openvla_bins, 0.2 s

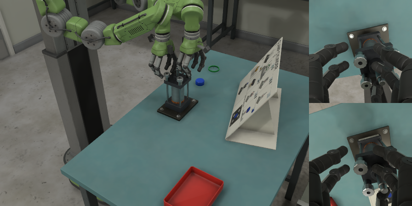R 40 -134 1396, 5 79 61, 77 -42 48, 40, tips 18 -28 146, 18 28 147, -18 28 147, -18 -28 147. L 152 -138 1375, 5 79 60, -77 42 -48, 40, tips 18 28 147, 18 -28 146, -18 -28 147, -18 28 147. Base. Camera 935, -5 -79 -61

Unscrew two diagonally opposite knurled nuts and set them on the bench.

128 130 130 128 128 128 82 128 128 128 128 128 128 128 128 128 128 128 128 128 133 132 128 128 128 80 128 128 128 128 128 128 128 128 128 128 128 128 128 128 128
